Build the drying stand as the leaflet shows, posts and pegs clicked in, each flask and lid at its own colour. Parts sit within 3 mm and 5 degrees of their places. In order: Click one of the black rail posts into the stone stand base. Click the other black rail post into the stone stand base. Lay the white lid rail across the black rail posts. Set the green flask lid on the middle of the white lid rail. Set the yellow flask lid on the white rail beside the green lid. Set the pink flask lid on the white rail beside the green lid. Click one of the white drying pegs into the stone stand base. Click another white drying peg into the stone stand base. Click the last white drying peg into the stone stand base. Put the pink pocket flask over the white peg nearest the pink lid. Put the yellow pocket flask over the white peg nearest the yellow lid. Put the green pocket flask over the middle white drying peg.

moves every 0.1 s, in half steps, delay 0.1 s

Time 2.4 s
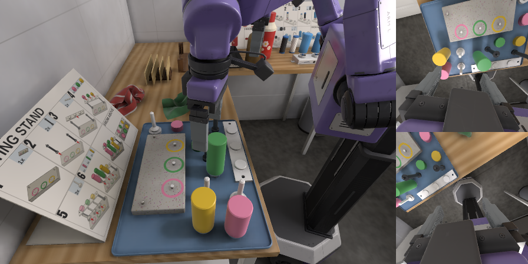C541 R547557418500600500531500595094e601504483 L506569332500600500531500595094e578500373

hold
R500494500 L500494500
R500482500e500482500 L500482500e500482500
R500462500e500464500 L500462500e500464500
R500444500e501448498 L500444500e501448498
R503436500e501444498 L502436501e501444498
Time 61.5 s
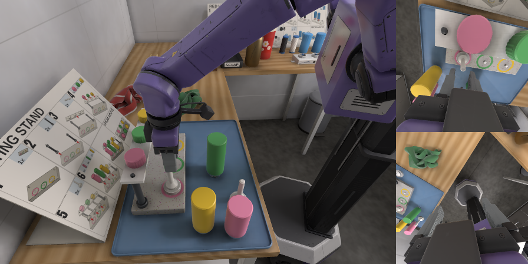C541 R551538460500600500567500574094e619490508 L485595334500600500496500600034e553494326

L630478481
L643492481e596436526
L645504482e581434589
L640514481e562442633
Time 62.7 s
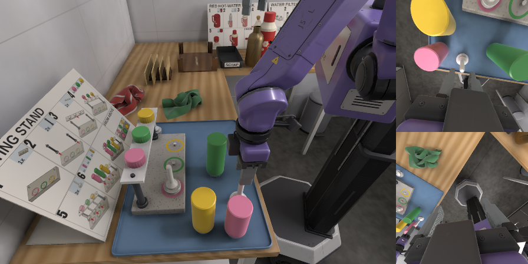C541 R550538460500600500567500574094e619490508 L528600327500600500496500600034e575477342

hold
L500518500
L502538501
L502556501
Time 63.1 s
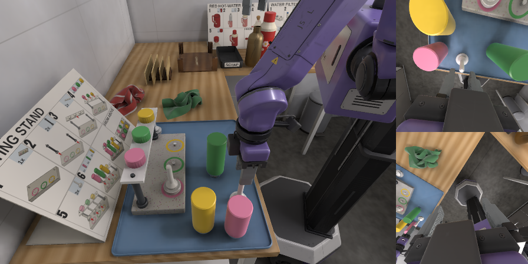C541 R551538460500600500567500574094e619490508 L528601328500600500496500600034e575477342

L502560501
L500552500
L500538500
L500520500
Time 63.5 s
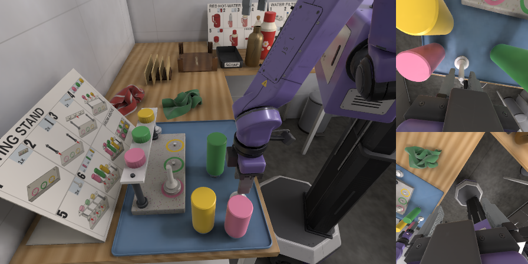C541 R550538460500600500567500574094e619490508 L528611328500600500496500600034e566481340

hold
hold
L502500501500500500466
hold
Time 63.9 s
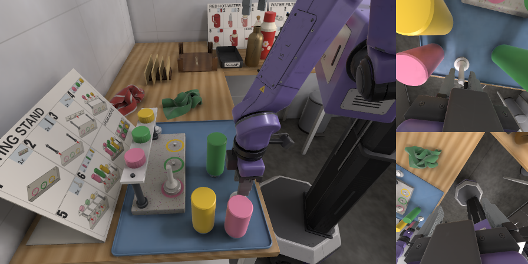C541 R551538460500600500567500574094e619490508 L528612328500600500496500600034e564482339

hold
hold
L500496500
L497478500
L487456500
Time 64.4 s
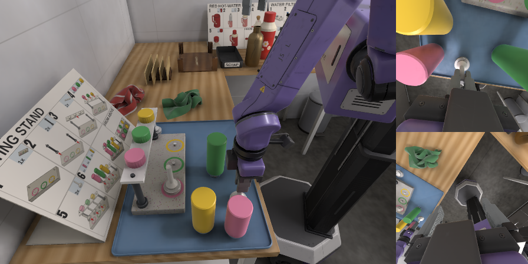C541 R551538460500600500567500574094e619490508 L528612328500600500496500600013e564482339

L458438506
L426434511
L395442523500500500500
L377454532
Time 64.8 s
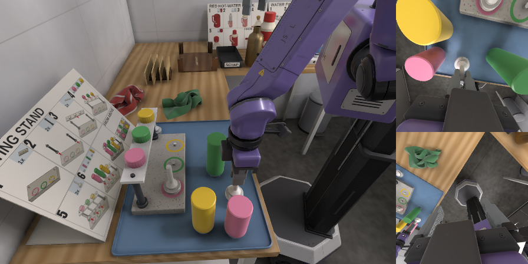C541 R551538460500600500567500574094e619490508 L523604329500600500495500600013e569480342

L371464547
L374468560
L383470574
L392474586
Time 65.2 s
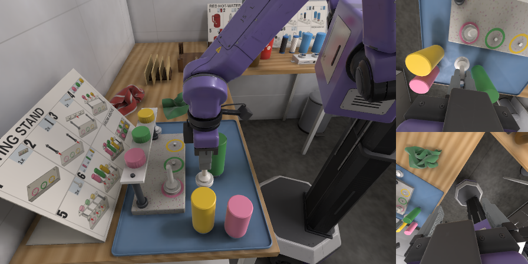C541 R550538460500600500567500574094e619490508 L502597335501600500495500600013e561484346

L404486593
L418504591
L445524569
L468536541
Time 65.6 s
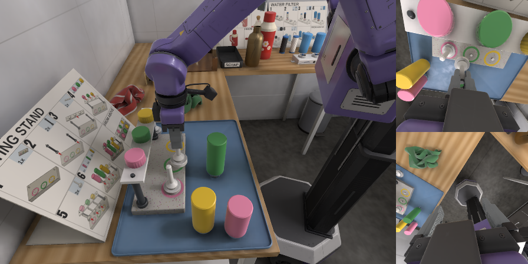C541 R551538460500600500567500574094e619490508 L485594350501600500495500600013e553490354

L488536516
L496530505
L500518500
hold
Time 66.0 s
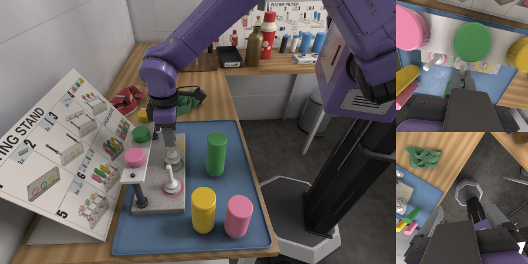C541 R551538460500600500567500574094e619490508 L481599356500600500495500600013e548494356

hold
hold
hold
L501506498
L503514500
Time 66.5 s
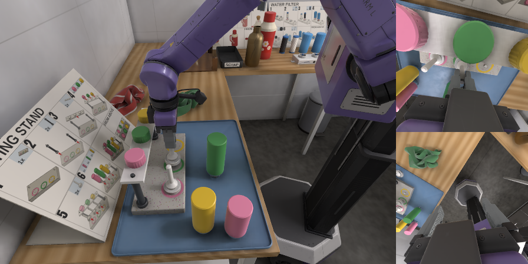C541 R551538460500600500567500574094e619490508 L481601356500600500495500600013e548495356

L502520501
L502522501
L500526500
L500530500
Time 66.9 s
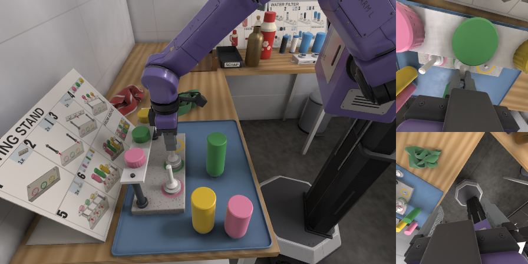C541 R551538460500600500567500574094e619490508 L481603356500600500495500600013e547496356

L500534500
L500536500
L498536499
L501526498
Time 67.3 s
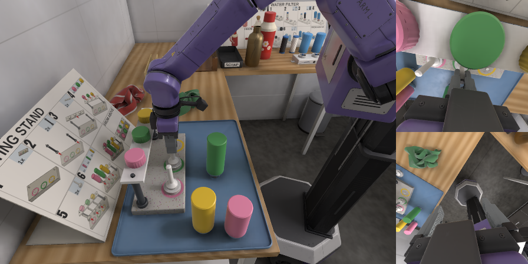C541 R551538460499600500567501574094e619490508 L481606356499600500495500600013e545497357

L501518498
L501508498
L501500498
L500494500
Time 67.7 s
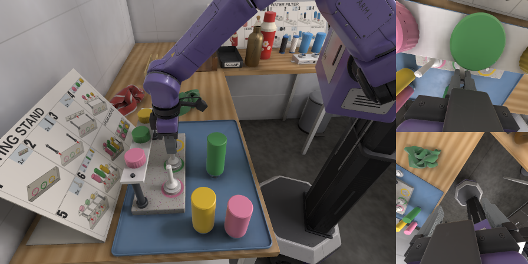C541 R551538460500600500567500574094e619490508 L481606356499600500495500600013e545497356

L500492500
hold
hold
hold
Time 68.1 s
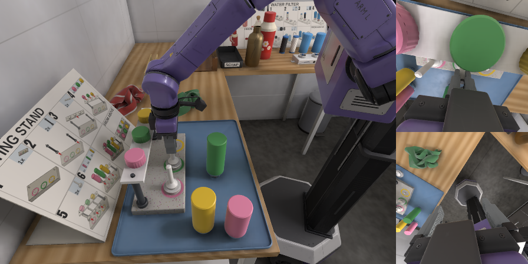C541 R550538460500600500567500574094e619490508 L481606356500600500495500600013e546497356

L503492500500500500513
hold
hold
L503500500
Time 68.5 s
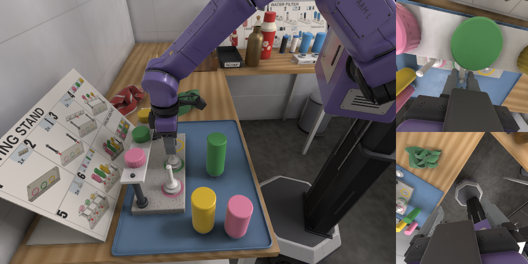C541 R551538460500600500567500574094e619490508 L481605356500600500495500600026e546497356

L500492500
L500472500
L496440505
L493410515500502500500
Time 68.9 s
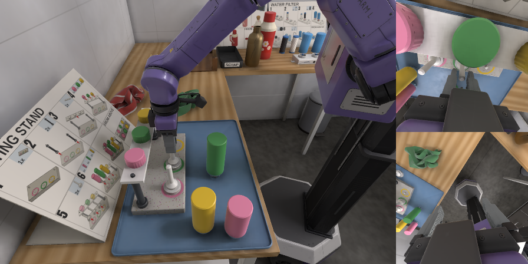C541 R550538460500600500567500574094e619490508 L481603355500600500495500600026e546496356

L481400538500510500500
L468408569500522500500
L453434595500532500500
L442456612500538500500
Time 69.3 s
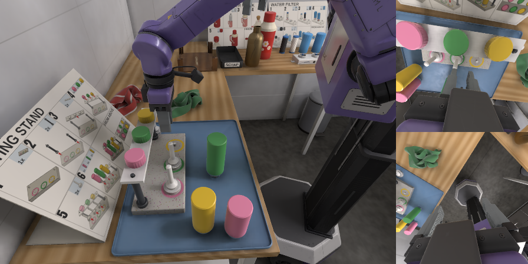C541 R551538460500600500567500574094e619490508 L478587363500600500503500600026e551492357

L439478620500540500500
L438492621500540500500
L439508622500540500500
L441524621502538501500
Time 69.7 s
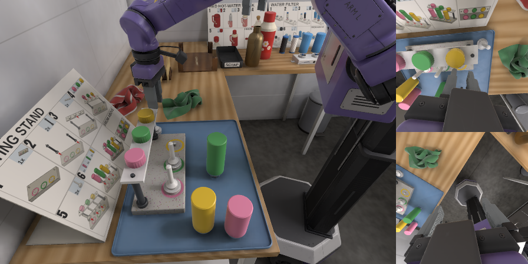C541 R551538460500600500567500574094e619490508 L467583382500600500525500597026e546499364

L446546607502534501500
L457568586502526501500
L471576558502518501500
L484568531
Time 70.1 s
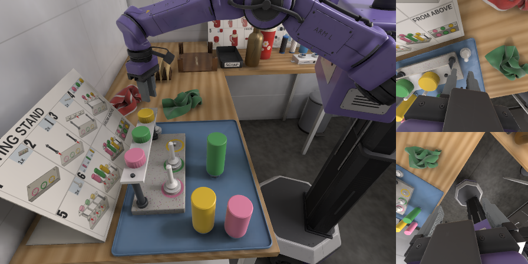C541 R551538460500600500567500574094e619490508 L459590400501600500543500590026e537516371

L493550512
L499534502
L500524500
hold
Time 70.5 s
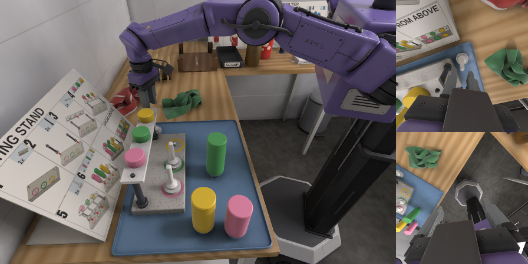C541 R551538460500600500567500574094e619490508 L458599402500600500545500589026e534525373

hold
hold
hold
hold
L500518500
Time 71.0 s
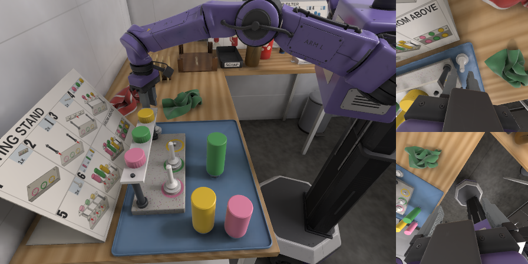C541 R551538460500600500567500574094e619490508 L458600402500600500545500589026e534525373

L500538500
L501558498
L500560500
L500552500
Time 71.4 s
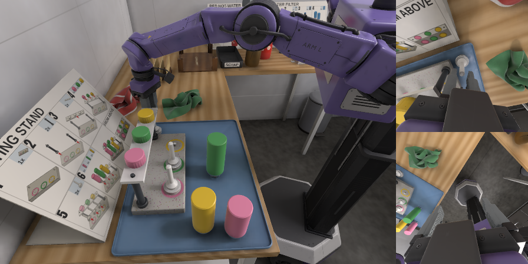C541 R551538460500600500567500574094e619490508 L458606402500600500545500589026e533527374

L500536500
L501520498
L500508500
hold
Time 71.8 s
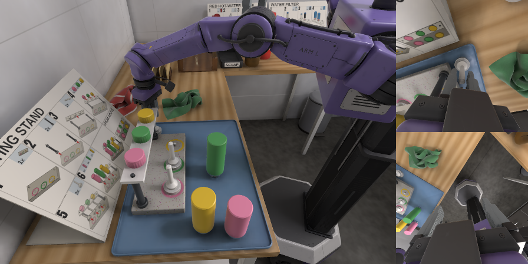C541 R551538460500600500567500574094e619490508 L458612402500600500545500589026e533531374

L500500500500500500474
hold
hold
hold
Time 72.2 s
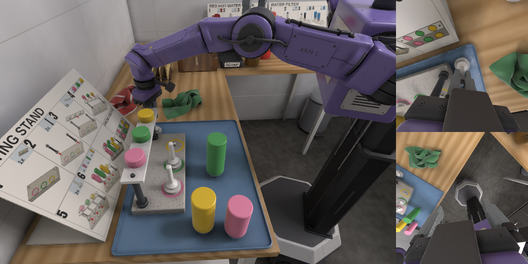C541 R551538460500600500567500574094e619490508 L458612402500600500545500589013e533532374

L500496500
L500478500
L500452500
L501416498
L504388498500498500500
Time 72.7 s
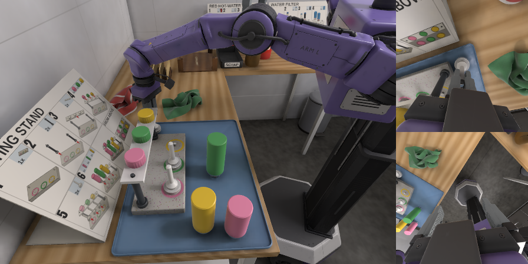C541 R550538460500600500567500574094e619490508 L457608402500600500545500589013e533530374

L504370498500494500500
L506362495498486499500
L509362492498480499500
L511362486498474499500
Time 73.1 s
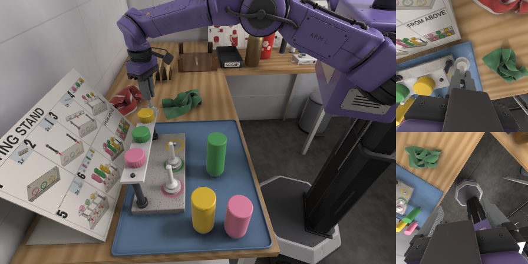C541 R551538460500600500567500574094e619490508 L458587402499600500541500591013e536520373

L519372479500474500500
L525388471500474500500
L539428459501476498500e543424483
L551468443500478497500
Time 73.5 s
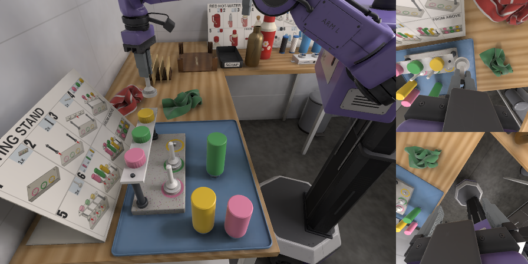C541 R551538460500600500567500574094e619490508 L461566398499600500527500596013e540509370

L566502427500476497500
L575518414498476499500
L573538417500474500500
L562560429500476500500
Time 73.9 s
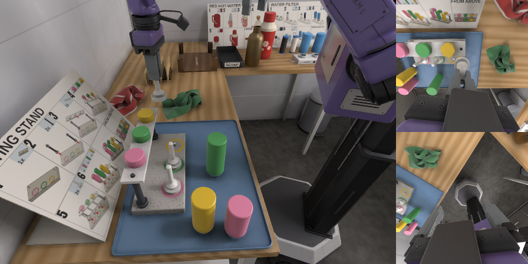C541 R550538460500600500567500574094e619490508 L472566386500600500514500599013e550495366

L545590451500474500500
L528614466498474499500
L516626482498480499500
L508624489498488499500
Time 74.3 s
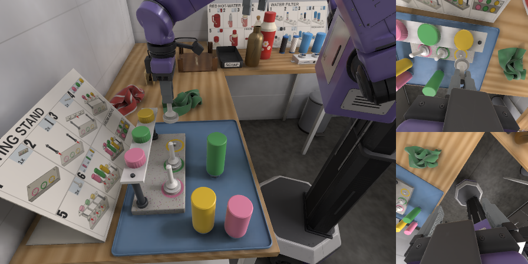C541 R551538460500600500567500574094e619490508 L479581378500600500499500600013e555490364

L505600496
L504574498
L503548500
L500532500
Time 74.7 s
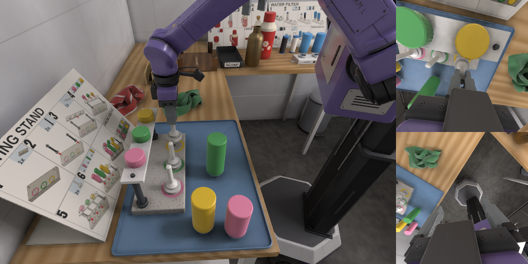C541 R550538460500600500567500574094e619490508 L480597377500600500495500600013e549496366

L500518500
hold
hold
hold
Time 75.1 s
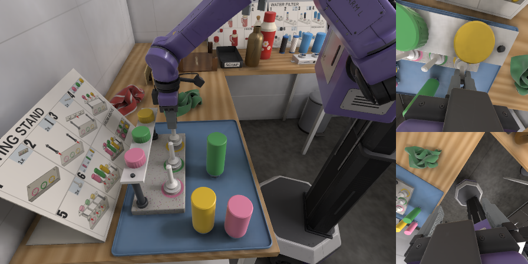C541 R551538460500600500567500574094e619490508 L480601377500600500495500600013e548497366

L499506502
L496514502
L496520502
L497522500
L500524500
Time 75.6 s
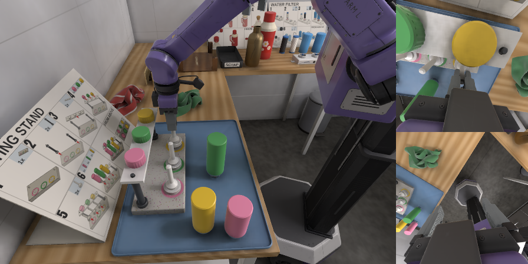C541 R551538460500600500567500574094e619490508 L479603377500600500495500600013e547499367

L500528500
L500534500
L500538500
L500536500
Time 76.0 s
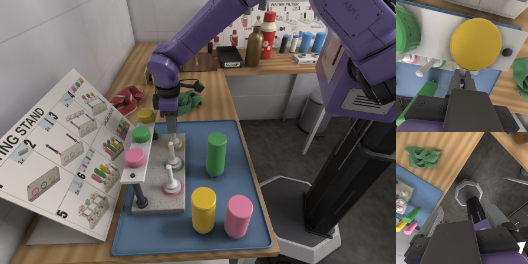C541 R551538460499600500567500574094e619490508 L480606377499600499495501600013e546500367

L500526500
L500518500
L500508500
L500500500
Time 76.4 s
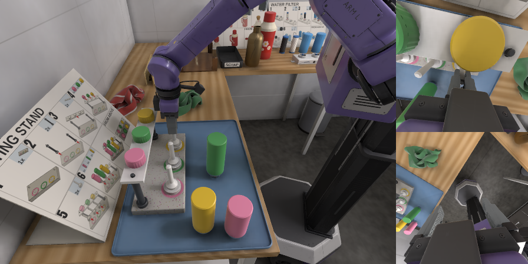C541 R551538460499600500567500574094e619490508 L480606377499600500495500600013e545500367

L500494500
L500492500
hold
hold
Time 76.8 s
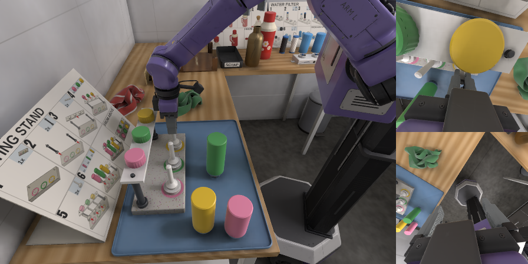C541 R550538460500600500567500574094e619490508 L479606377500600500495500600013e546500367

hold
L500494500500500500513
hold
hold
L503500500
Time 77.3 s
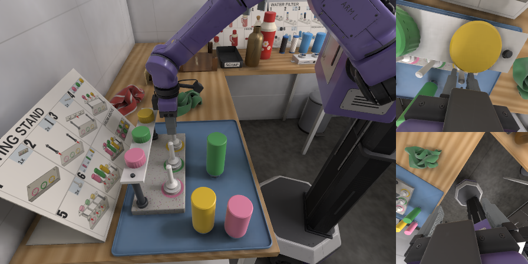C541 R551538460500600500567500574094e619490508 L479605377500600500495500600026e546500367

L500490500
L500468500
L505446494
L516432479
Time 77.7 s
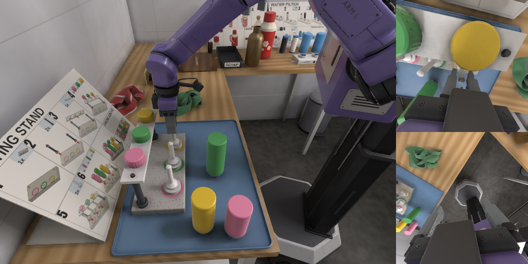C541 R550538460500600500567500574094e619490508 L479604377500600500495500600026e546499367

L531434453500500500540
L548444424500500500540
L562460399500500500528
L572472386
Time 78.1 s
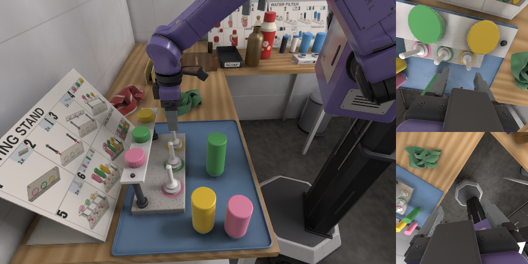C541 R551538460500600500567500574094e619490508 L483593371500600500495500600066e553491362

L575480381
L577484380
L577488380
L577490380
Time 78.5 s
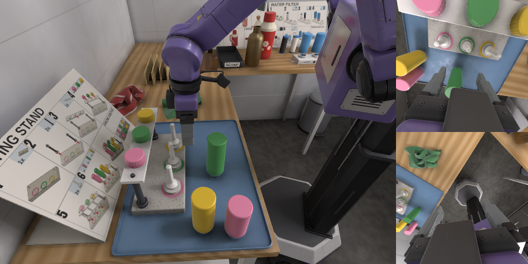C541 R551538460500600500567500574094e619490508 L495588351499600500495500600075e563483352

L577492380
L577494380e548482464
L577498380e538486486
L577502380e524490505
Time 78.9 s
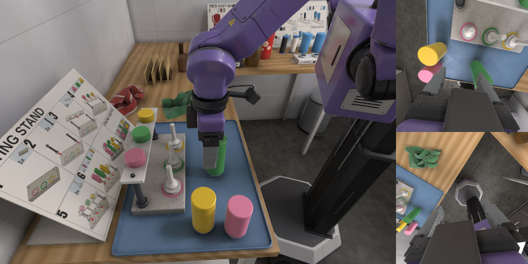C541 R551538460500600500567500574094e619490508 L508587331499600500495500600075e572478342

L570512388e504498511
L561526403e486504509
L545536428e472510507
L524536458e468512506
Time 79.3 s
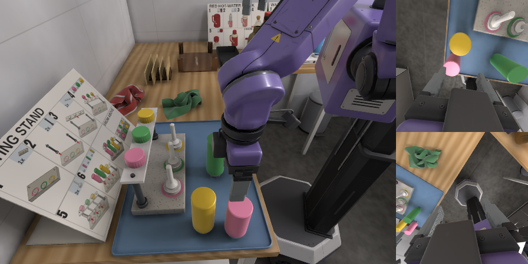C541 R551538460500600500567500574094e619490508 L520588313499600501495499600075e575477343

L510528480e474510505
Le484506505
hold
L502500501
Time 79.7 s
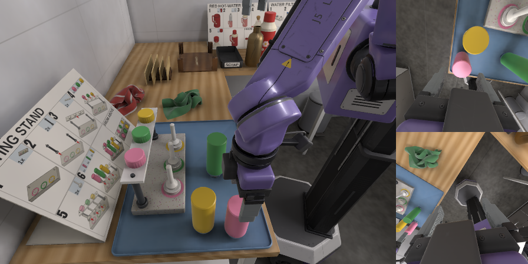C541 R550538460500600500567500574094e619490508 L523594307500600500495500600075e570479343

hold
hold
L500518500
L501538498
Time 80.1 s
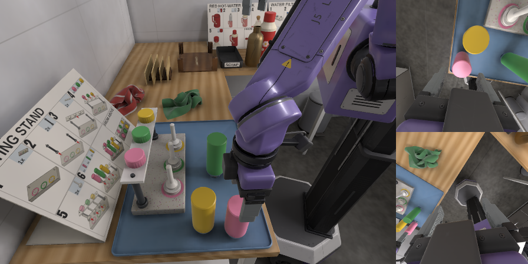C541 R551538460500600500567500574094e619490508 L523594307500600500495500600075e570479343

L501556498
L501560498
L500550500
L502536501
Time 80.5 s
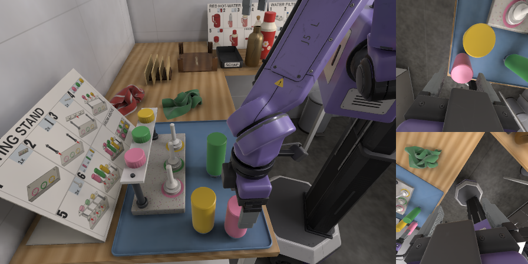C541 R551538460500600500567500574094e619490508 L523601307500600500495500600075e566481340

L502520501500500500500
hold
hold
L500500500500500500460
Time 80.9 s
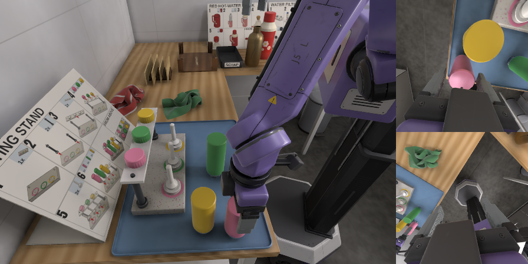C541 R551538460500600500567500574094e619490508 L523606307500600500495500600075e563483338

L500500500500500500460
L500498500500500500460
L500498500500500500490
L500496500500500500490
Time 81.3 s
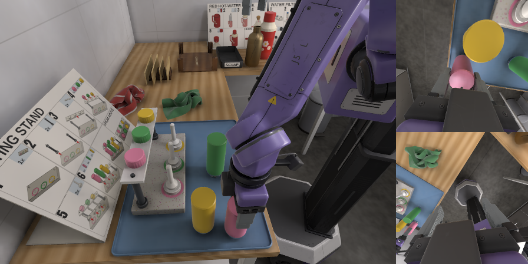C541 R551538460500600500567500574094e619490508 L523606307500600500495500600054e563483338

L500478500500500500490
L498454506
L493426525
L487408550e550472576
